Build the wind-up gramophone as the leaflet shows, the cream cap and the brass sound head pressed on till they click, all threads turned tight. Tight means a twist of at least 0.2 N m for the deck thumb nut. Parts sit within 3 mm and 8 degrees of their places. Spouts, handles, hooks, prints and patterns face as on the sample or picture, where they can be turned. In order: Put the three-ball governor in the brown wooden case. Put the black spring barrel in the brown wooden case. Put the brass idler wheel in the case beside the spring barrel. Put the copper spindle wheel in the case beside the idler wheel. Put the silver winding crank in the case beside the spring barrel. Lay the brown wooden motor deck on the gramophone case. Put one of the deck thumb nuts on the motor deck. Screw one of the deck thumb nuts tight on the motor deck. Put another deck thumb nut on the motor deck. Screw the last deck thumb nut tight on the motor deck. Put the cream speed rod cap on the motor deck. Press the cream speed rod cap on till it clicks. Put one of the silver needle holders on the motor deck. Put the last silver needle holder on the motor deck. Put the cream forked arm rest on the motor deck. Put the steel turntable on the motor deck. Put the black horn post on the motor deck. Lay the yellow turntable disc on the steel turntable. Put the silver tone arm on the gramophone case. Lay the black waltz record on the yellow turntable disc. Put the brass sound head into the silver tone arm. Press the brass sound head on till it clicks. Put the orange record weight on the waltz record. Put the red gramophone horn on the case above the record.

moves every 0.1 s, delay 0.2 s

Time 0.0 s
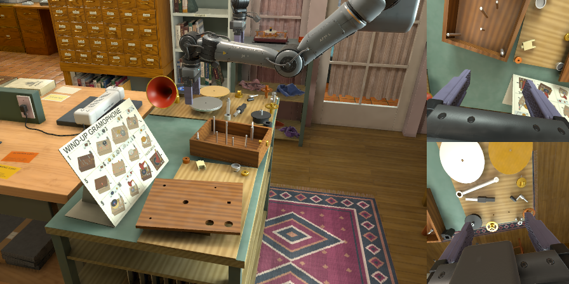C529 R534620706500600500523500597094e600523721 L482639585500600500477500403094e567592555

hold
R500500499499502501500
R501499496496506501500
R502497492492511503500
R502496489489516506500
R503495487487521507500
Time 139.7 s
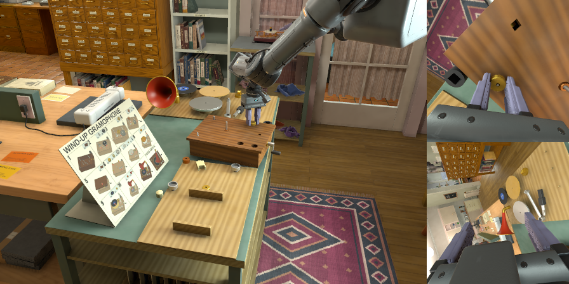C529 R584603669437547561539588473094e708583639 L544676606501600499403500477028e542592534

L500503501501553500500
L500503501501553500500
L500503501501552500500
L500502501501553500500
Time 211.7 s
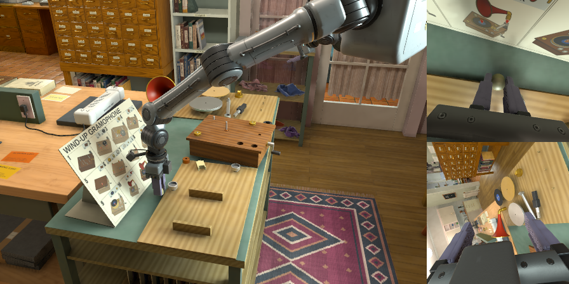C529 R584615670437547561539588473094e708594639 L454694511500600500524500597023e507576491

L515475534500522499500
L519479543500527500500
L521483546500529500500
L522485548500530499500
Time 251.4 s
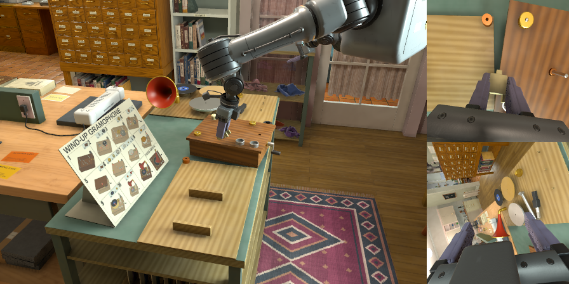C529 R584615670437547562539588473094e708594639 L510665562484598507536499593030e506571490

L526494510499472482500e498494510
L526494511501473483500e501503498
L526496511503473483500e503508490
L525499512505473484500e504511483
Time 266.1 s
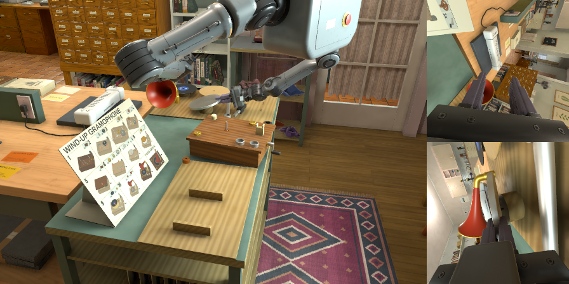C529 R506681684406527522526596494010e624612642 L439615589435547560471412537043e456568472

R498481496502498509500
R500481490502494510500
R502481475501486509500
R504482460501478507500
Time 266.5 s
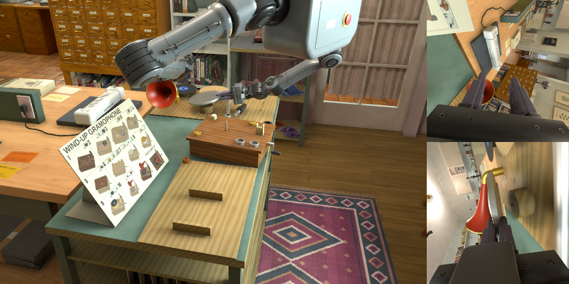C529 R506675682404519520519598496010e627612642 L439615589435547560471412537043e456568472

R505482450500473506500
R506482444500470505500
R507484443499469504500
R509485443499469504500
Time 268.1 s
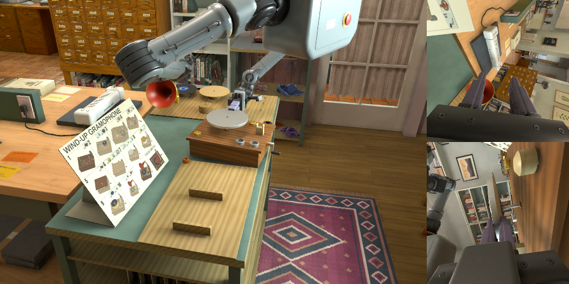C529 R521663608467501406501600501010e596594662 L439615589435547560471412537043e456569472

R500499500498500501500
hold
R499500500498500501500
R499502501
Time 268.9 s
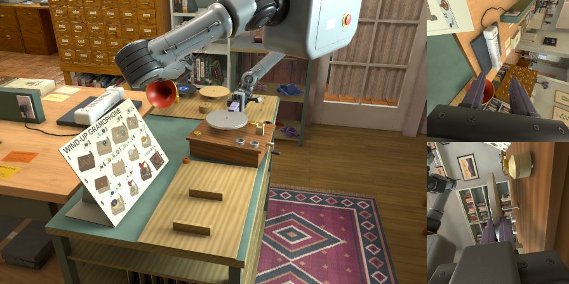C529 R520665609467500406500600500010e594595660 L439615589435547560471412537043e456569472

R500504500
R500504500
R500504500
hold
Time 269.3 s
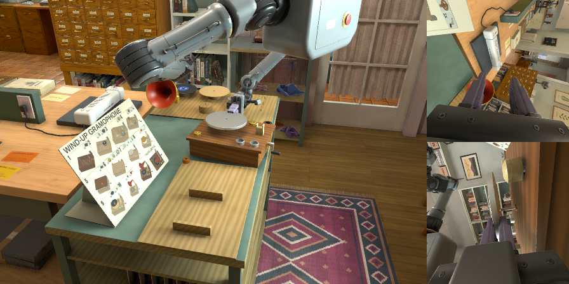C529 R520666609467496406498600497010e592597658 L439615589435547560471412537043e456568472

hold
R500502500
R500499500
R501497500
R501496500
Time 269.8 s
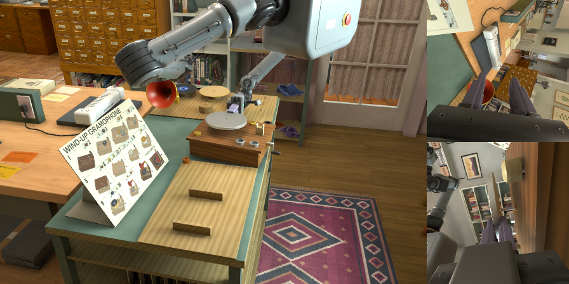C529 R520666609467496406498600496010e591597657 L439615589435547560471412537043e456569472

R500497501
R500499501
R500501500
R500503499
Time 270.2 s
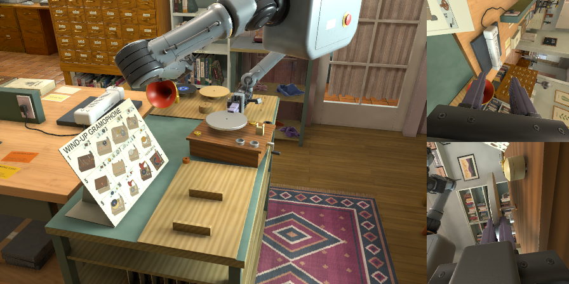C529 R520666609467500406500600500010e593596659 L440615589435547560471412537043e456569472

R500504500
R500504500
R500504500
hold
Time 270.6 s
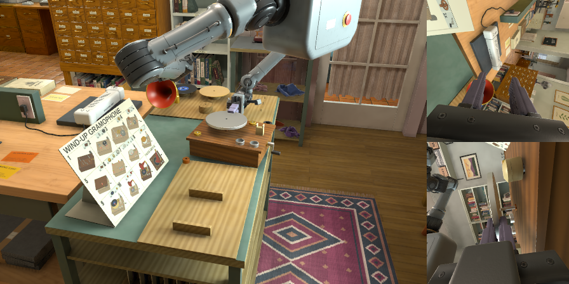C529 R520666609467497406498600497010e592597658 L439615589435547560471412537043e456568472

hold
R500501500
R500499499
R500497499
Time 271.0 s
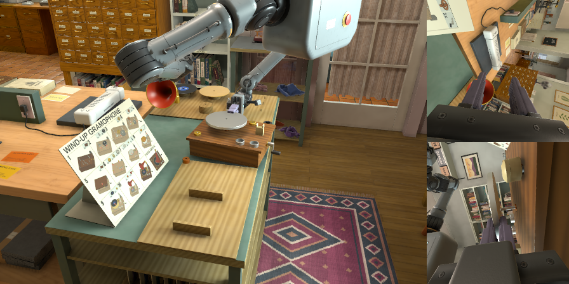C529 R520667609467496406498600496010e591597657 L439615589435547560471412537043e456569472

R500496499
R499497499
R499499500
R499501499498500501500
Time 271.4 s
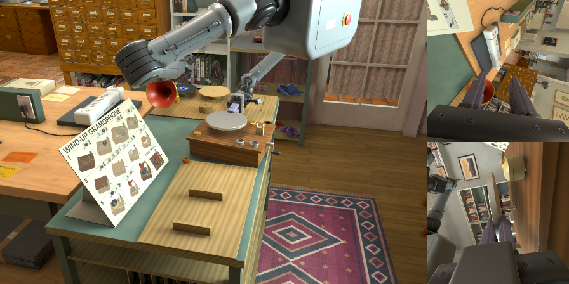C529 R520666609467499406500600499010e593596659 L440615589435547560471412537043e456569472

R499503499
R500504499
R500504500
R500504500
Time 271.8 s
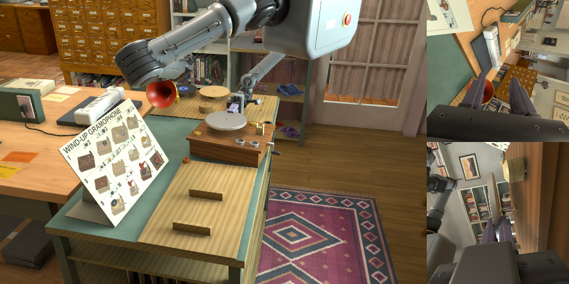C529 R520666609467497406499600498010e592597658 L439615589435547560471412537043e456568472

hold
hold
R500501500
R500499500
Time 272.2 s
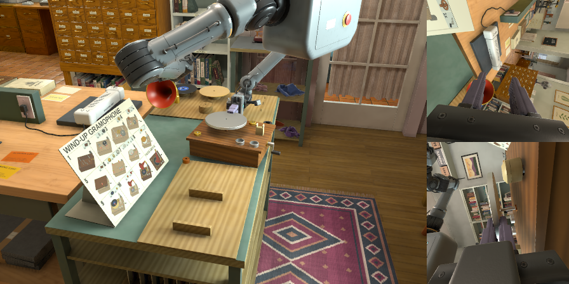C529 R520667609467496406498600496010e591598657 L439615589435547560471412537043e456568472

R500497500
R500496501
R500497501
R500499501
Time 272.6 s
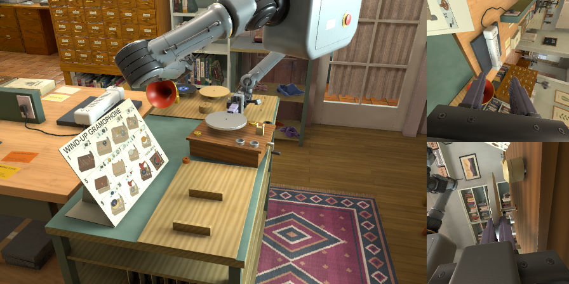C529 R520666609467498406499600498010e592597658 L439615589435547560471412537043e456569472

R500502500
R500503500
R500504500
R500504500
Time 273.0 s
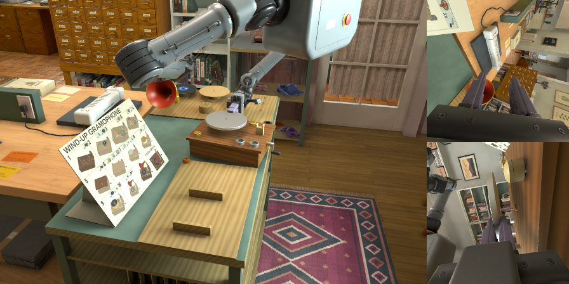C529 R520666609467498406499600499010e592597659 L439615589435547560471412537043e456568472

hold
hold
R500501500
R500499500
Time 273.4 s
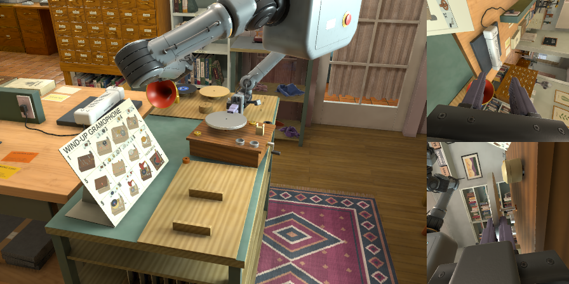C529 R520667609467496406498600496010e591598657 L439615589435547560471412537043e456568472

R500497500
R501496499
R501497499
R501499499
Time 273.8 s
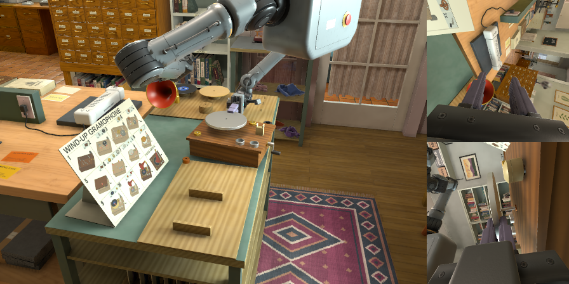C529 R520666609467498406499600498010e592597658 L439615589435547560471412537043e456569472

R500501499
R500503499
R500503500
R500502500
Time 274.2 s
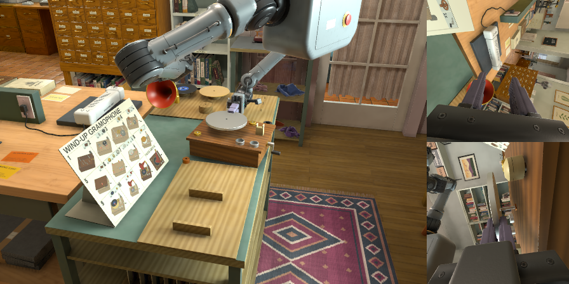C529 R520666609467499406499600499010e593597659 L439615589435547560471412537043e456568472

hold
hold
hold
hold
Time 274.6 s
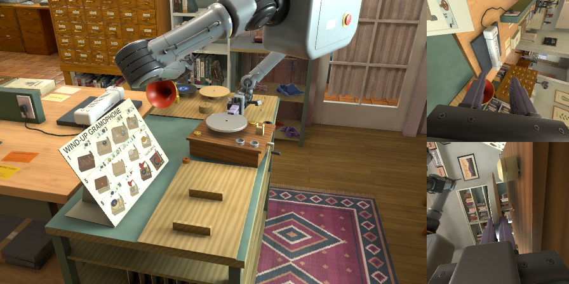C529 R520668609467499406499600499010e592597658 L439615589435547560471412537043e456568472

hold
R499497501
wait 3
R499500500
R499502500
R499505501
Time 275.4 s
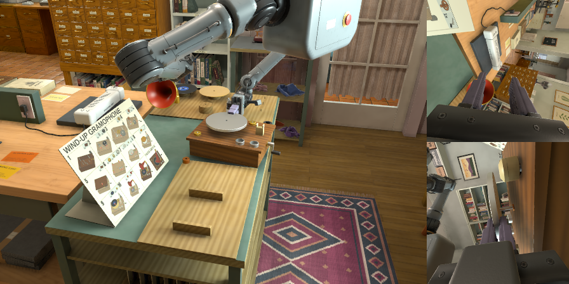C529 R520667609467499406499600499010e592597658 L440615589435547560471412537043e456568472

R500506501
R499505501
R499504501500501500510
R499502501500501500507
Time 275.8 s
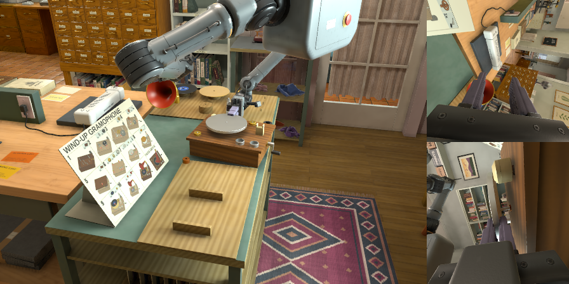C529 R520670609467499406499600499010e590598656 L440615589435547560471412537043e456569472

hold
hold
R501499500
R502499501
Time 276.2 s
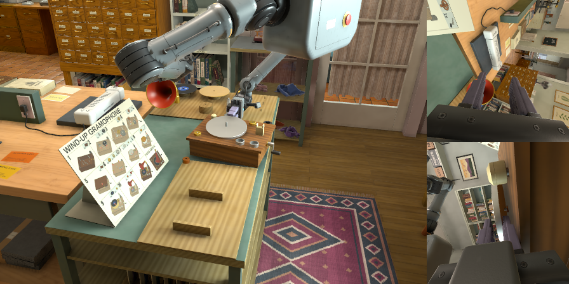C529 R520671609467500406499600500020e589599655 L439615589435547560471412537043e456568472

R502500503
R502500506
R503499509
R504499510
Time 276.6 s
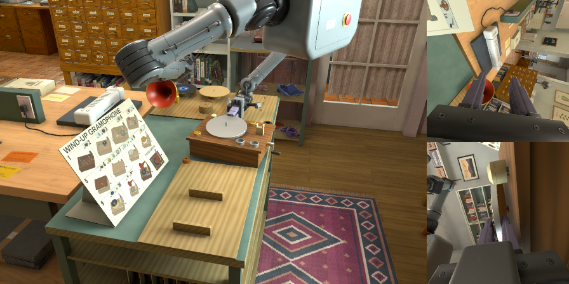C529 R520671609466499406499600499017e590599656 L439615589435547560471412537043e456569472

R504500511
R503500511
R503499510
R502499506
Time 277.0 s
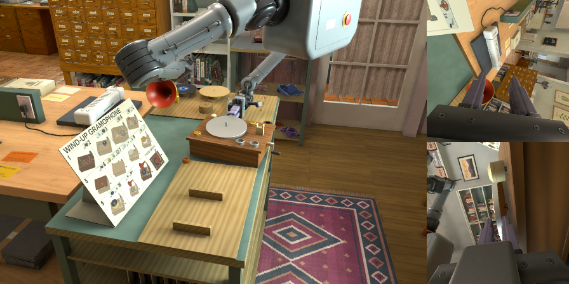C529 R522671613466499406499600499017e590598656 L439615589435547560471412537043e456568472

R502500503
hold
hold
hold
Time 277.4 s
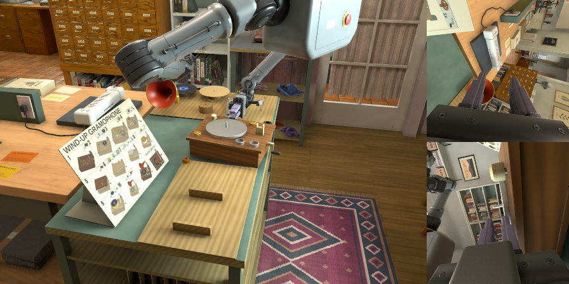C529 R523671616466499406499600499017e589598657 L439615589435547560471412537043e456568472

hold
hold
R500501500
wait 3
R500496501
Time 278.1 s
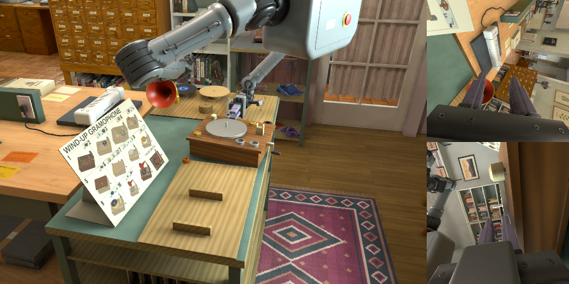C529 R523671616466499406499600499017e589598656 L439615589435547560471412537043e456569472

R501492503
R501487507502503500500
R501484511505507499500
R501487517510513498500
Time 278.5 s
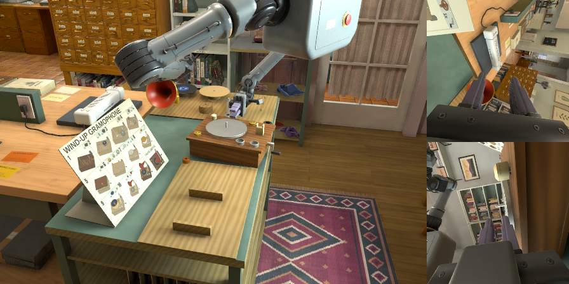C529 R523669617466499406499600499017e590597658 L439615589435547560471412537043e456568472

R500493521515519498526e562488517
R499501525518523496500e564489509
R498506528518525494500
R498510529518526492500
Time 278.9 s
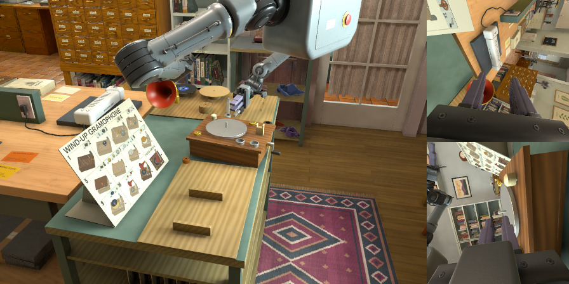C529 R523664624446516417504598517017e611592666 L440615589435547560471412537043e456568472

R500512529517526491500
R501512530516526489500
R502512530515526487500
R503512530514526486500
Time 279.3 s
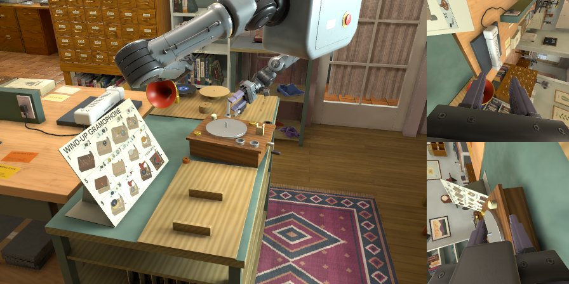C529 R522669637424543451527589537043e632588665 L440615589435547560471412537043e456568472

R504513529513526485500e506498499
R505512529511525483500e498501500
R506511529510525482500e493505499
R507512528508525481500
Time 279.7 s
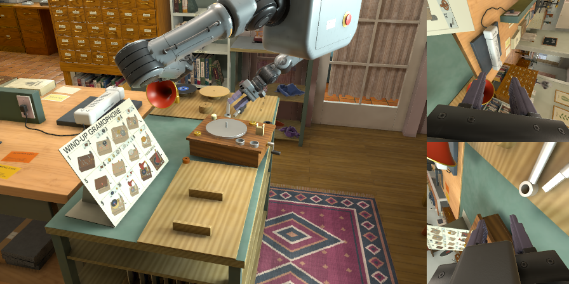C529 R524674650425566492559572537043e639587664 L440615589435547560471412537043e456568472

R508512527506525480500
R508511527504526480500
R508510527503526480500
R508509526501525479500e464532481
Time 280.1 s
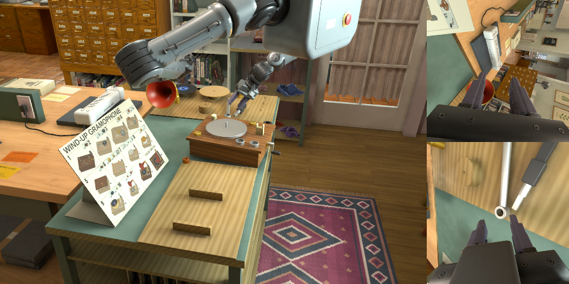C529 R527679662450583524587548515043e634590664 L439615589435547560471412537043e456568472

R509508525499525479500e461543465
R511510521496525480500e457546453
R511510517495523482500e453538451
R509509511495517486500e461524463
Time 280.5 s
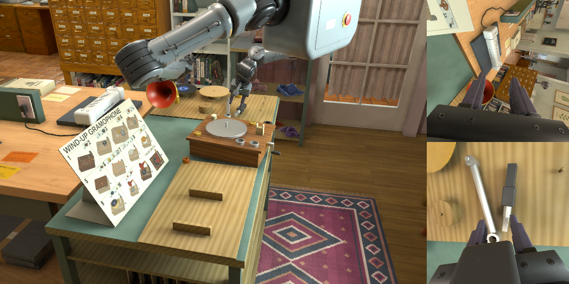C529 R530682674489592537596520480043e620603655 L439615589435547560471412537043e456569472

R506506506496511490500e473512477
R504503502498505495500
hold
R501501500500500499500
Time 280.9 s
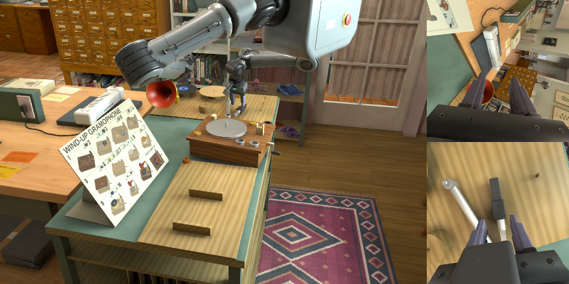C529 R533685678513594530590501457043e604614640 L439615589435547560471412537043e456569472

hold
hold
R500504501
R501509502
